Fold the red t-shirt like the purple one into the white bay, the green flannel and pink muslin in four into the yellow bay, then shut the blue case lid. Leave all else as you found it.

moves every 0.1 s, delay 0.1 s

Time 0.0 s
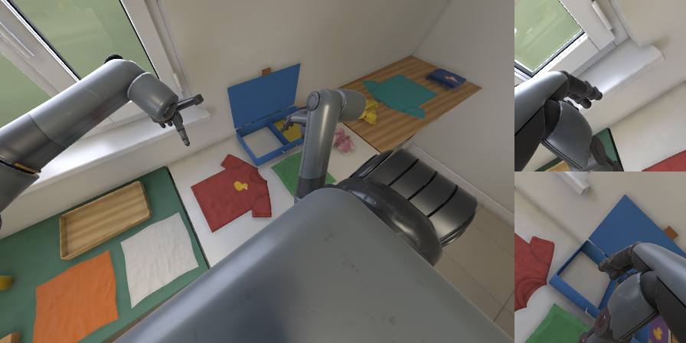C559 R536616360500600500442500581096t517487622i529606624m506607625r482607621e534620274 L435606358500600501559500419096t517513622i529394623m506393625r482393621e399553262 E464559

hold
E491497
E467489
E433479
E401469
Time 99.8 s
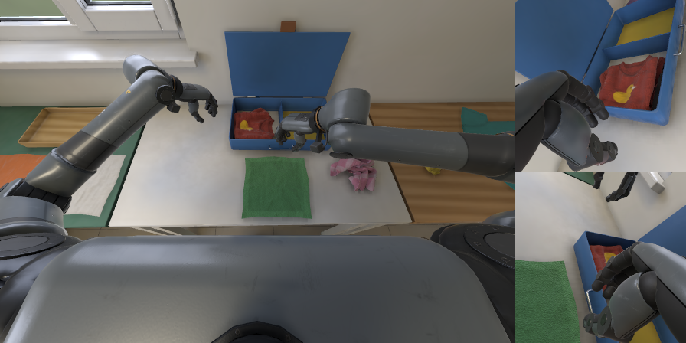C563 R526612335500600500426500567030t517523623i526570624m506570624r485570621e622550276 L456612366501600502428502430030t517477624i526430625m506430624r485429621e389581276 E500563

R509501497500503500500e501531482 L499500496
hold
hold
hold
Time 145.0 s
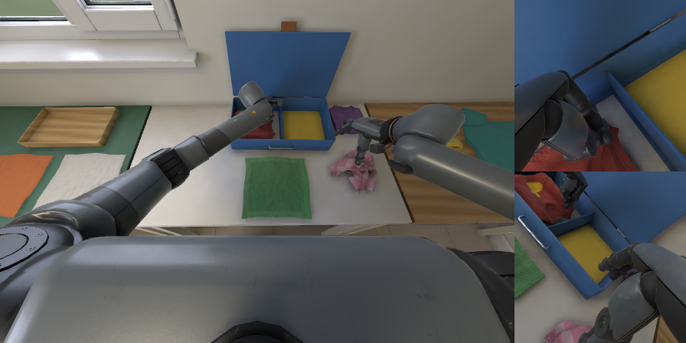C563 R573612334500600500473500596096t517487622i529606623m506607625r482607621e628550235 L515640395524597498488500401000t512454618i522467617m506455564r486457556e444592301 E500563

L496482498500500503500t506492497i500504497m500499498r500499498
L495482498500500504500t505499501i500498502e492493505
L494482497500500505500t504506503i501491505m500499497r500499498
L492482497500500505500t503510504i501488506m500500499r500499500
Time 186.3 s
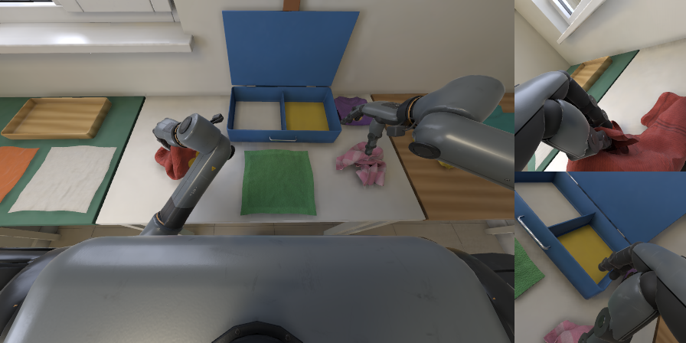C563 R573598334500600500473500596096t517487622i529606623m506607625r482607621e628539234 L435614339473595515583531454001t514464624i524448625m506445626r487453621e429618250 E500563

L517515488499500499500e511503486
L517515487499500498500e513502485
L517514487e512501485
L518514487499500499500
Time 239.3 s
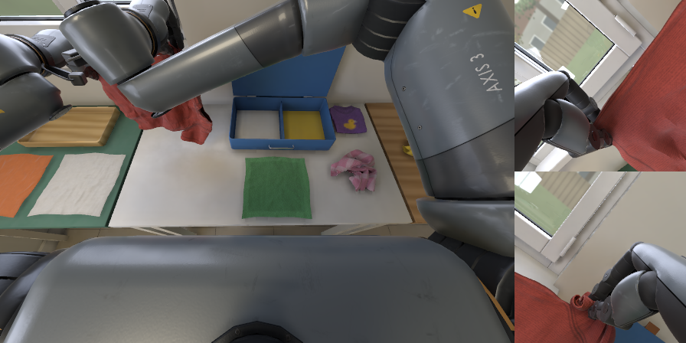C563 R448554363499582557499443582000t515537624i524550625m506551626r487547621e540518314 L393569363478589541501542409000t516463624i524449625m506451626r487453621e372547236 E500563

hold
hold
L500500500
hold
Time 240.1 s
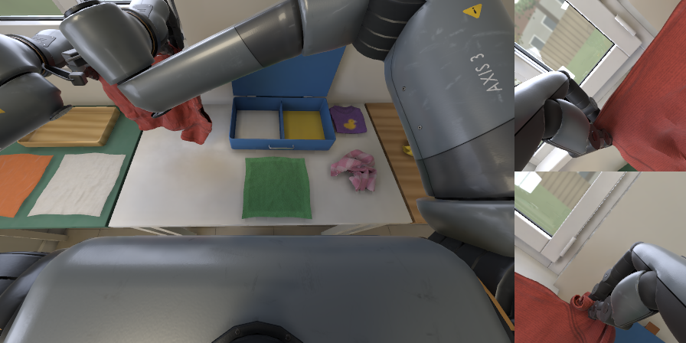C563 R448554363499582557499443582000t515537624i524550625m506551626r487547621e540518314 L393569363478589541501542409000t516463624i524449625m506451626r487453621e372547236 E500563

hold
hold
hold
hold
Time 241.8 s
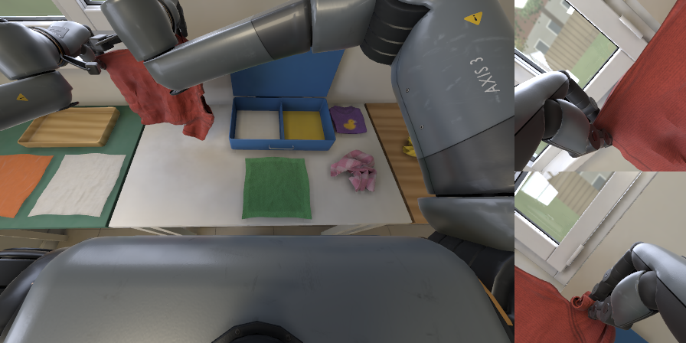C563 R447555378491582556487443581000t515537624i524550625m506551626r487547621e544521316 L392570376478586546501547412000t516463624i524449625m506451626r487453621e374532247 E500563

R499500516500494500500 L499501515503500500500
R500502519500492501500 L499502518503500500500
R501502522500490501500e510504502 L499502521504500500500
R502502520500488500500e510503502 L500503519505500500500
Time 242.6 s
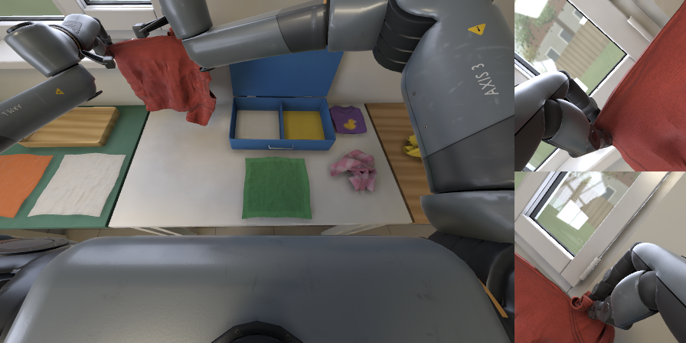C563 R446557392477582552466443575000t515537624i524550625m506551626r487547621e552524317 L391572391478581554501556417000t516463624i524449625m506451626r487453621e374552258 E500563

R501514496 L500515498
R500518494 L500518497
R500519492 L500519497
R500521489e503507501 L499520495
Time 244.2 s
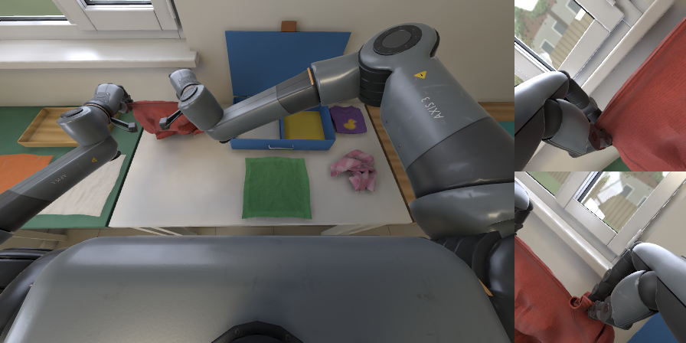C563 R444594365475585547461447575000t515537624i524550625m506551626r487547621e553542320 L389606372478582553502554416000t516463624i524449625m506451626r487453621e376570240 E500563

R498521477496498498500 L498519480497500500500
R499517480497498498500 L499516482
R500512486498499498500e496501500 L499511487499500500500
R500507492 L499506493
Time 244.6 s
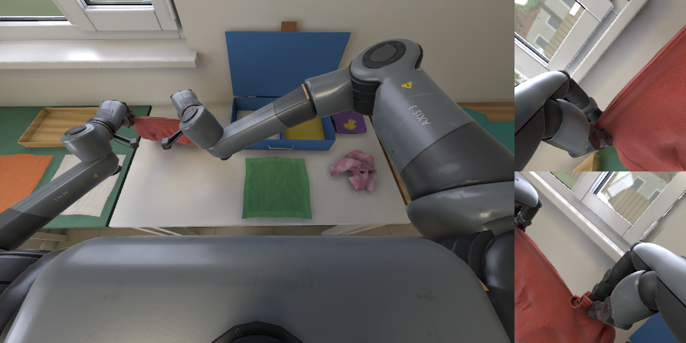C563 R443602355477588542458452577000t515537624i524550625m506551626r487547621e552546320 L388614363478584550501551414000t516463624i524449625m506451626r487453621e377572232 E500563

R500502497 L499502498499500500500
L500500500
hold
hold
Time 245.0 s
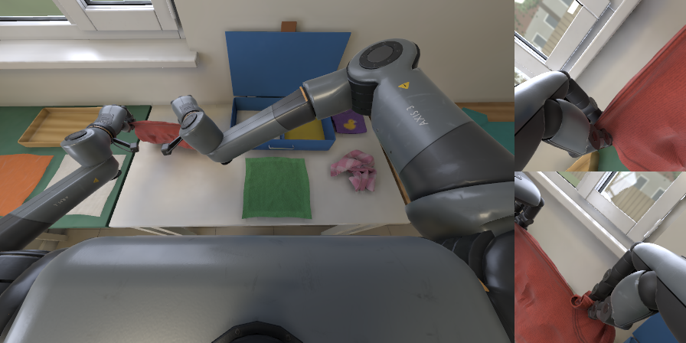C563 R443604353477588541457453577000t515537624i524550625m506551626r487547621e551546320 L388616361478585548502550413000t516463624i524449625m506451626r487453621e377572231 E500563

R500499500
hold
hold
hold
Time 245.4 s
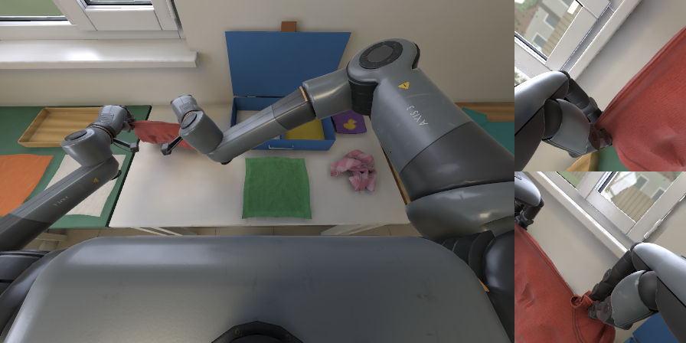C563 R443604353477588541457453577000t515537624i524550625m506551626r487547621e551546320 L388616361478585548502550413000t516463624i524449625m506451626r487453621e377572231 E500563

hold
hold
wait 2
R500504495 L499503496
R500508490499500500500 L499508491499500499500
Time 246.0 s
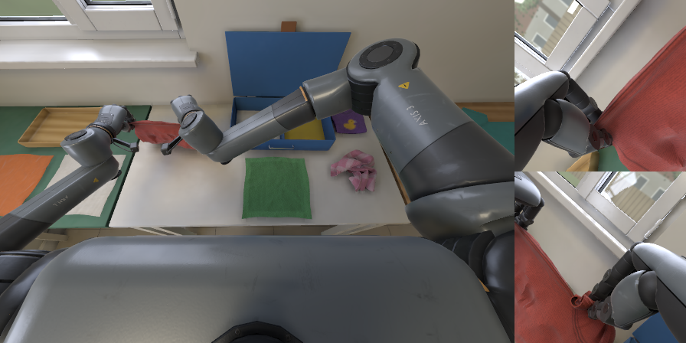C563 R443604353477588541457453577000t515537624i524550625m506551626r487547621e551546320 L388616361478585548501550413000t516463624i524449625m506451626r487453621e377572231 E500563

R499512484498500499500 L499512486498501499500
R498516480498500498500 L498515482498501499500
R498518479498500498500e493507499 L497516481498501498500
R498518478497500499500e494506499 L497516481498501498500
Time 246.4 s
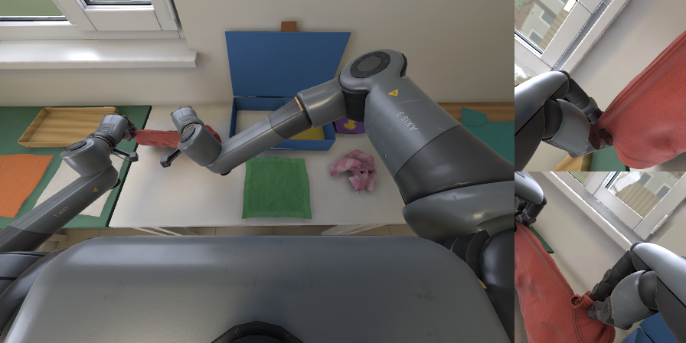C563 R442610345479590539457456578000t515537624i524550625m506551626r487547621e549549319 L387622354480586546502548412000t516463624i524449625m506451626r487453621e379573226 E500563

R499517479497500499500 L498516481498501498500
R499518479498500499500 L498515481498501498500
R499518479498500498500 L498515481497501499500
R498518479498499498500 L497514482497500499500
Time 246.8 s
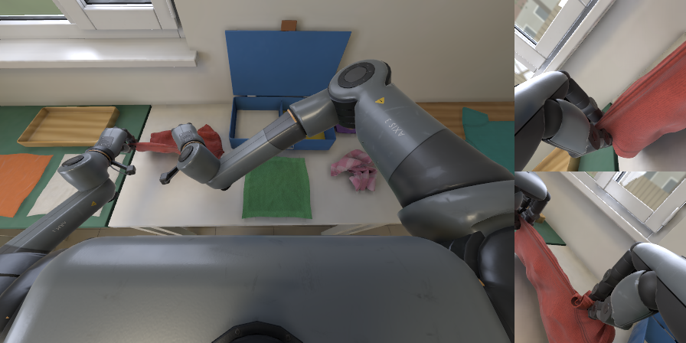C563 R442618336480591535456459580000t515537624i524550625m506551626r487547621e546553318 L386628346483588544501545411000t516463624i524449625m506451626r487453621e381574219 E500563

R498518479498500499500e492508497 L497514483498500498500
R498519479498500499500 L498514482
R499519480 L498514482
R499519480 L498514483
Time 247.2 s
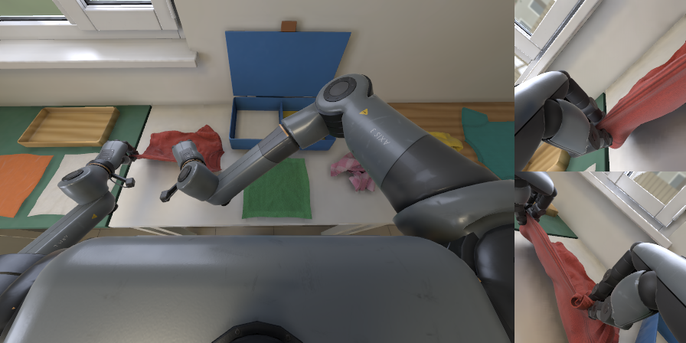C563 R441627327482593533455462581000t515537624i524550625m506551626r487547621e542558317 L386635338485590542502543410000t516463624i524449625m506451626r487453621e385576212 E500563

R499519480 L499513483
R499520480e490512494 L499513483499501500500
R499519479 L498512483
R498518479 L498512482500500500500
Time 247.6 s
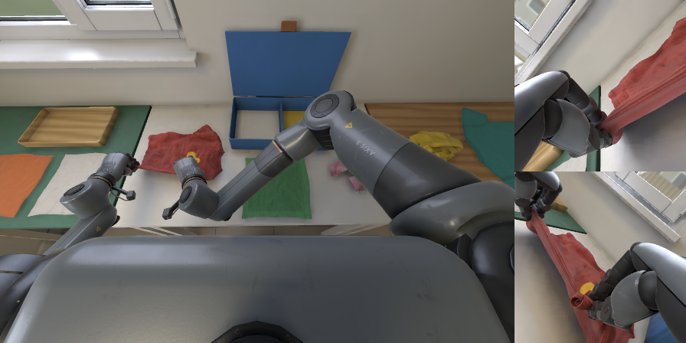C563 R440635318482593533455462581000t515537624i524550625m506551626r487547621e538564314 L385641331485590541501542409000t516463624i524449625m506451626r487453621e390580205 E500563

R498517479499501499500 L498511481
R499516478498502499500 L498509479
R498515476497502499500 L497508478
R497513476496502498500e496524487 L497508478
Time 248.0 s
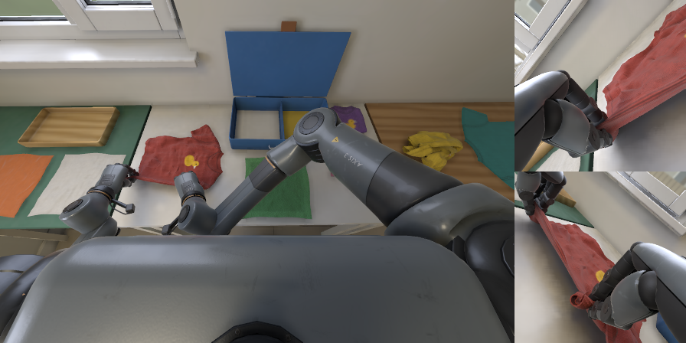C563 R439643308483593531456464583000t515537624i524550625m506551626r487547621e534571311 L384645322485590542501542409000t516463624i524449625m506451626r487453621e398583198 E500563

R498510481497503498500e500528485 L498506482
R499507487498502499500e503523487 L499503487
R500504493e503513493 L499502493
hold
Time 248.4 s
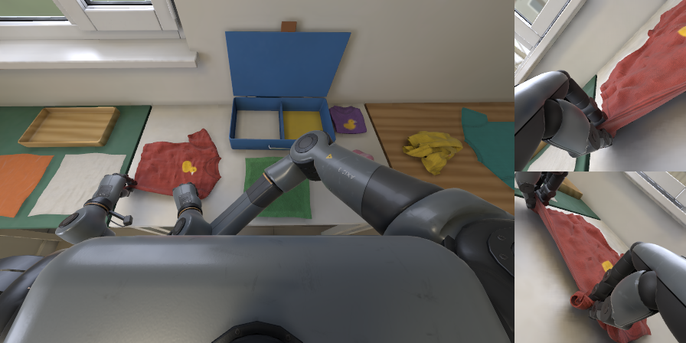C563 R438647301486595528458469585000t515537624i524550625m506551626r487547621e533582305 L383648315485590542502542409000t516463624i524449625m506451626r487453621e404584192 E500563

L500500500
hold
hold
R501500499
hold
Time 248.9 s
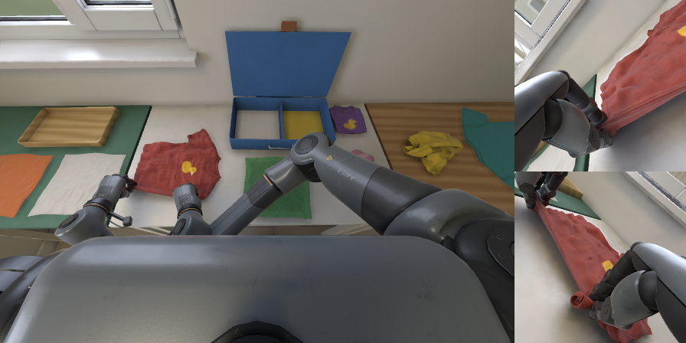C563 R438647301486595528458469585000t515537624i524550625m506551626r487547621e534583304 L383648314485590542501542409000t516463624i524449625m506451626r487453621e405584192 E500563

hold
Rt506534484i498481490m500488493r500501500 Lt505466484m500510494
R501500499t504522490i499492496m500497496r499508501e503506497 L499499499t503478491i499510496m500501497r499492501
R501499498t502498498i501511501m500511500r498521501e505510495 L499499498t501503498i501490500m500486500r498480502
Rt501479500i502525500m500522500r498527500e505509495 L500499497t501521500i502476500m500472501r497470501
R501500499t501475500i503526499m500524499e504508495 L500499498t501525500i502475499m500476501r498480499
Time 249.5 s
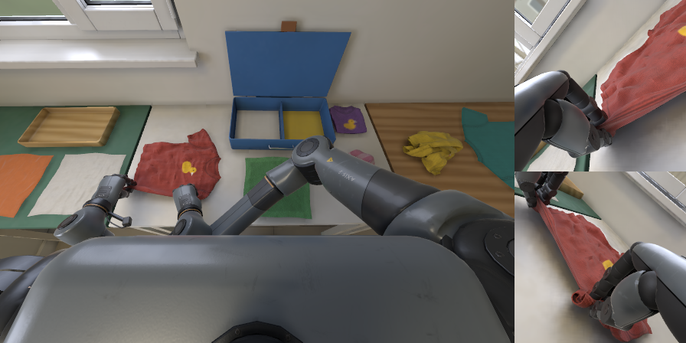C563 R439647300486595528458469585000t516538623i524553625m506555625r487555622e535585303 L383647314485590542501542409000t516461624i524447626m506448625r487445622e405584191 E500563

R501500499i502520499e504508495 L500499498t500520500m500487499r499491498
R500500498t500492500i501508500m500508499r500505499e504508495 Lt500508499m500494498r500496499
R500500498t500499500i500501500m500502500e503508495 L500499498t500501500i500498500m500497499
R500499499e503508495 L500499498
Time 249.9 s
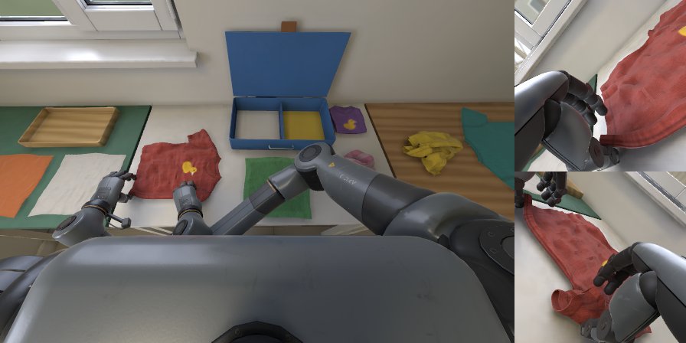C563 R439647299486595528458469585047t517515623i526579625m506578624r485576621e537589301 L383647313485590542501542409044t517484623i526422625m506425625r485425621e405583191 E500563

R501499499e504508495 L500499498
R501499498e504507495 L500499498
Re503507495 L500499498
R500500498e503508494 L500500498
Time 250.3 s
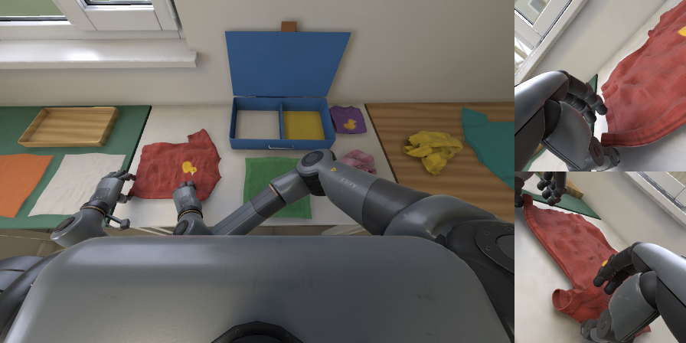C563 R439647299486595528458469585046t517515624i526577625m506578625r485577621e538592299 L383647312485590542501542409045t517484624i526422625m506423625r485423621e405583190 E500563

Re503507494 L500500498
hold
hold
hold
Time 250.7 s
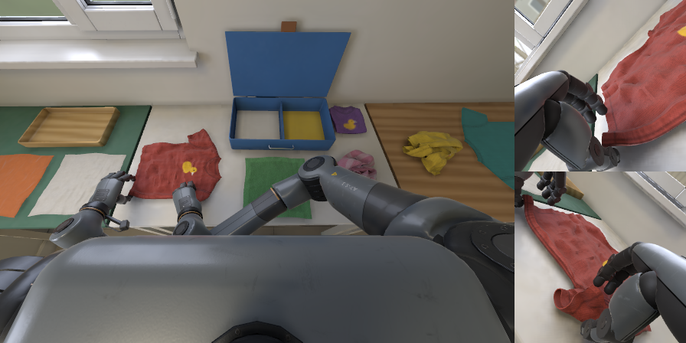C563 R439647299486595528458469585046t517515624i526577625m506578625r485577621e540594297 L383647312485590542501542409045t517484624i526422625m506423625r485423621e406583189 E500563

R501493498 L500493497
R502485496 L500485494
R503479496 L500478493
R504475499499501499500 L500475495499500499500
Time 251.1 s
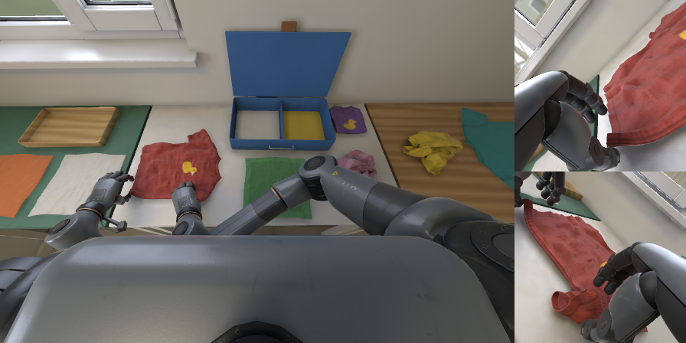C563 R439644298486595528458469585046t517515624i526577625m506578625r485577621e540594297 L383644310485590542501542409045t517484624i526422625m506423625r485423621e405580188 E500563

R505476505497504498500 L500476502496501497500
R506478511494508498500 L500479511492501496500
R508480519493509498500e502497504 L500481519489501495500
R510482526493509497500e504495506 L501483524489502494500
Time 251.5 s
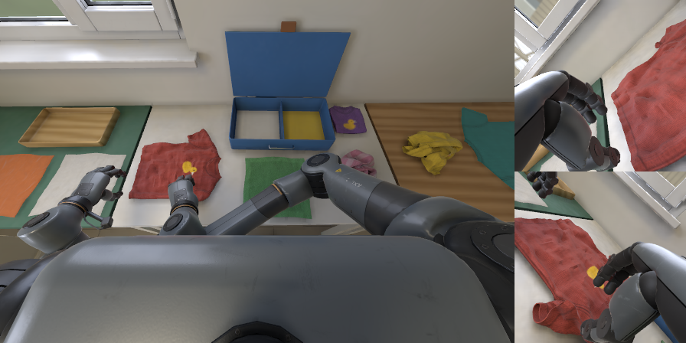C563 R442633300489596524463474589046t517515624i526577625m506578625r485577621e541594298 L382633311489593536502536407045t517484624i526422625m506423625r485423621e394564190 E500563

R511485529494509497500e505496505 L501486527490502494500e468456545
R511488529494509498500e504497504 L501489526490501495500e479470540
R510492528494509499500e505498503 L501493522491501497500e485478535
R511495527495509499500e505498502 L501496519492501498500e489481533
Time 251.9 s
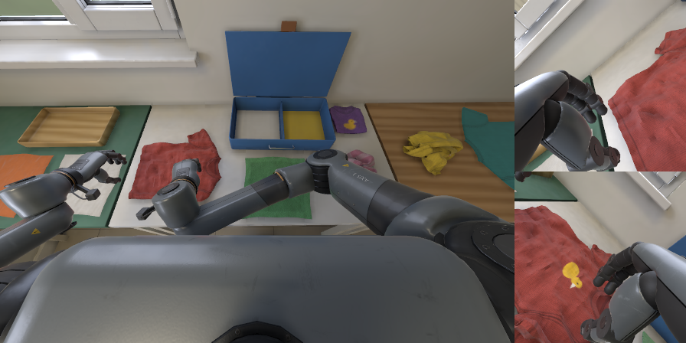C563 R446626311495599515475484596046t517515624i526577625m506578625r485577621e543592300 L383627321498598521502521402045t517484624i526422625m506423625r485423621e379544209 E500563

R511497527495508499500 L500497519493500499500e492483532
R511497528495508499500 L500496519493500500500e494483530
R512498529495508499500 L500497518493499500500e496485529
R512499528495508499500 L500498518494499500500e498487530
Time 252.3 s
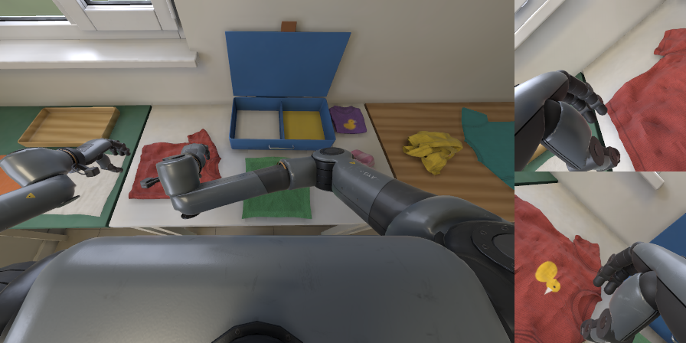C563 R451625323499600507487493599046t517515624i526577624m506578625r485577621e546591302 L383626329500600509501509400045t517484624i526422625m506423625r485423621e375536224 E500563

R509499523496507500500 L500499514495500501500e499491523
R506499517497505500500 L499499510496500500500
R504499509 L499499505498500500500
L500499501
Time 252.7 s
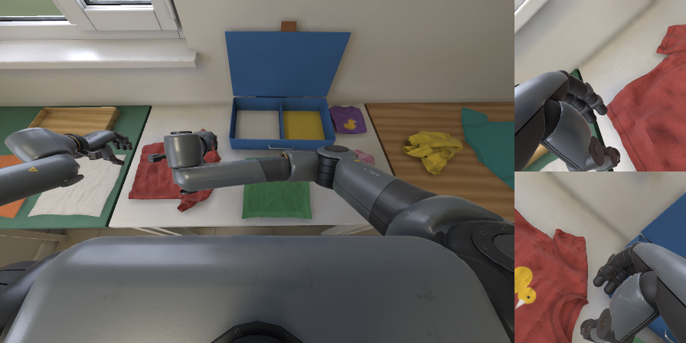C563 R455625333500600500498500600046t517515624i526577625m506578625r485577621e546590302 L383626335500600500502500400045t517484624i526422625m506423625r485423621e374531234 E500563

hold
hold
R498506507 L501506505e500500509
R496512513 L501512510e500499518
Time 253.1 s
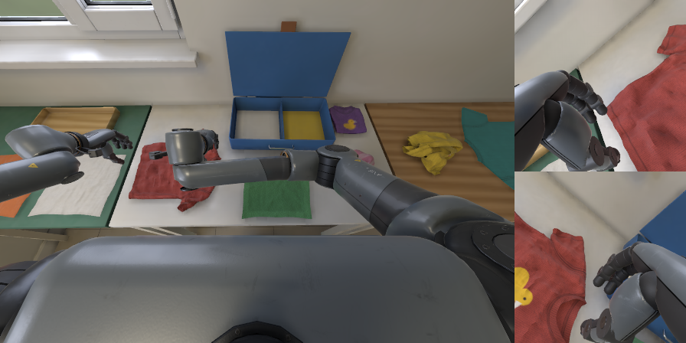C563 R456625334500600500498500600046t517515624i526577625m506578625r485577621e547590303 L383626335500600500502500400045t517484624i526422625m506423625r485423621e374531235 E500563

R496513514 L501512511
R496510511 L499508508
R497508509 L495506504501499501500e499502507
R498508509 L498507504500499500500e494520495
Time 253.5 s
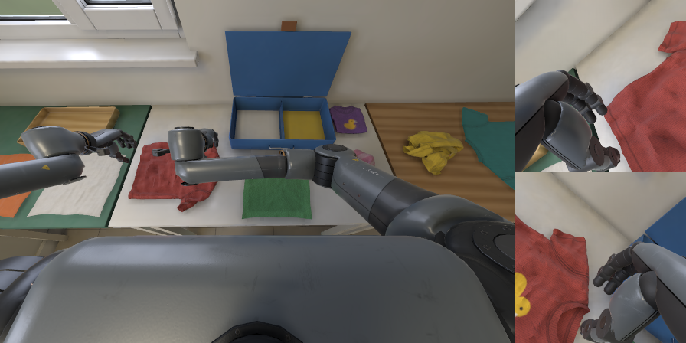C563 R454629339500600500498500600046t517515624i526577625m506578625r485577621e545589302 L383630339500600500502500400045t517484624i526422625m506423625r485423621e375528243 E500563

R497509508 L503509506
R497510510 L504510507500501500500
R496514515 L501514510
R494519520 L501518514500500500500e497540501
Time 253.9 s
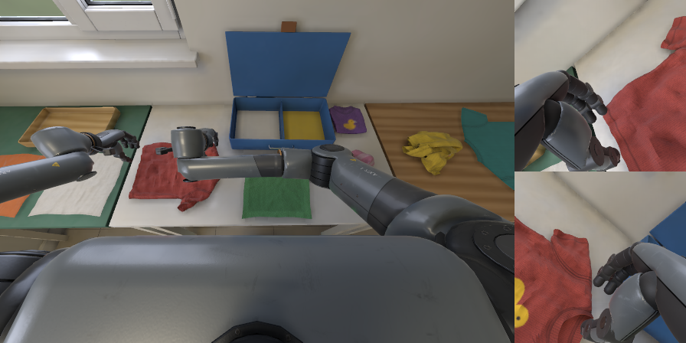C563 R453634344500600500498500600046t517515624i526577624m506578625r485577621e543589303 L383634342500600500502500400045t517484624i526422625m506423625r485423621e373538242 E500563

R494521519 L502520514
R495519516 L501519511
R497516511 L500516507
R499514506 L501514504
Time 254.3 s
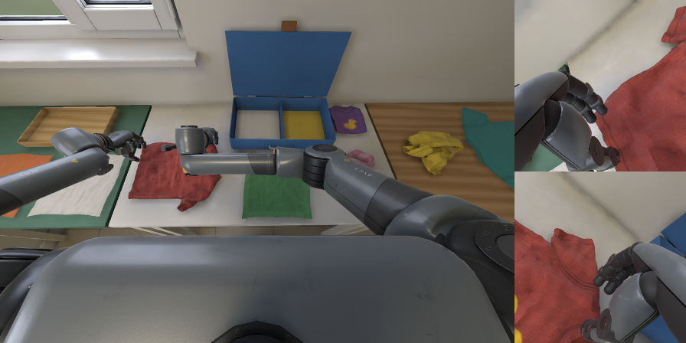C563 R450642351500600500498500600046t517515624i526577624m506578625r485577621e539588302 L384642347500600500502500400045t517484624i526422625m506423625r485423621e373553243 E500563

R500512502e497497501 L501512501
R500511500e499495503 L500511500
R500510501e499496502 L499510500
R500509500e498497502 L500508500
